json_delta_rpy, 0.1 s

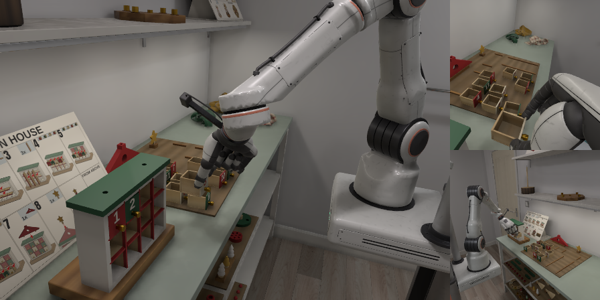R 504 219 1034, 40 -1 -92, -1 -100 1, 26, tips 22 34 176, 21 97 177, 9 64 89, -15 60 80, -31 60 72. Base. Camera 232 948 1427, 27 -88 -38, -94 -32 7

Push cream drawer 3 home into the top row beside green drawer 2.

{"arm": {"position": {"x": -2.5, "y": 23.4, "z": 5.6}, "rotation": {"roll": 0.0, "pitch": -0.4, "yaw": -0.4}, "grip": 0.07}}
